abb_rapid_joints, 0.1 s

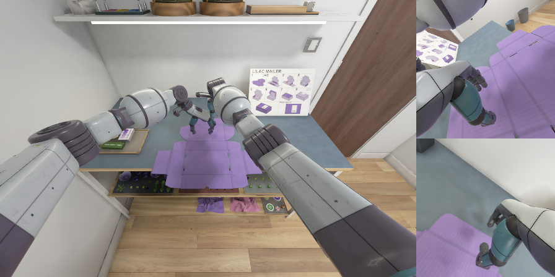R joints 87 -1 -36 33 21 -66 22, 1001 -22 854, -16 -1 -99, 99 1 -16, 29, tips 25 24 133, 25 93 135, 8 55 93. L joints 92 26 -78 65 103 -61 -57, 839 36 867, 1 0 -100, -9 100 0, 71, tips 21 -12 153, 30 -103 155, 6 -104 154. Torso joints 482. Base. Head 0 45. Camera 196 0 1447, 71 0 -71, 0 -100 0
T_ROB_R: MoveAbsJ [87.0,-1.5,-36.3,33.3,21.4,-66.5,21.7], vmax, fine, tool0;
T_ROB_R: g_MoveTo 29.3;
T_ROB_R: Set_thumb [24.5,23.8,133.4];
T_ROB_R: Set_index [24.5,92.6,135.2];
T_ROB_R: Set_middle [8.5,54.5,93.3];
T_ROB_L: MoveAbsJ [92.5,26.1,-77.8,64.5,102.6,-61.5,-57.0], vmax, fine, tool0;
T_ROB_L: g_MoveTo 70.8;
T_ROB_L: Set_thumb [21.4,-12.4,153.1];
T_ROB_L: Set_index [29.6,-103.5,154.7];
T_ROB_L: Set_middle [5.6,-103.6,154.4];
Set_torso [481.6];
Set_base [0.0,0.0,0.0];
Set_head [0.1,44.9];

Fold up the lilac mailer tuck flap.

T_ROB_R: MoveAbsJ [87.0,-1.7,-36.4,32.7,21.4,-66.0,21.7], vmax, fine, tool0;
T_ROB_R: g_MoveTo 30.0;
T_ROB_R: Set_thumb [24.7,23.2,133.6];
T_ROB_R: Set_index [24.7,92.8,135.2];
T_ROB_R: Set_middle [8.5,54.5,93.4];
T_ROB_L: MoveAbsJ [92.2,26.2,-77.8,64.6,102.5,-61.3,-57.1], vmax, fine, tool0;
T_ROB_L: g_MoveTo 70.5;
T_ROB_L: Set_thumb [21.5,-12.6,153.1];
T_ROB_L: Set_index [29.5,-104.0,154.8];
T_ROB_L: Set_middle [5.6,-103.7,154.5];
Set_base [0.0,0.1,0.0];
Set_head [0.0,44.9];
